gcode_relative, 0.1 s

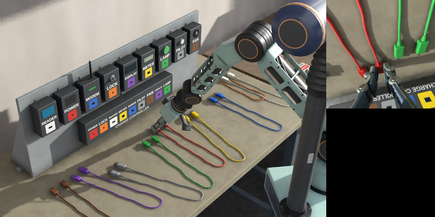R 493 455 25, 45 37 -82, -64 77 0, 15. Base. Camera -1042 616 1209, 81 -9 -58, -12 -99 0

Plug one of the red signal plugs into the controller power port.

G91 G1 X-3.1 Y-0.6 Z9.5 A0.0 B0.0 C0.0 S0.0
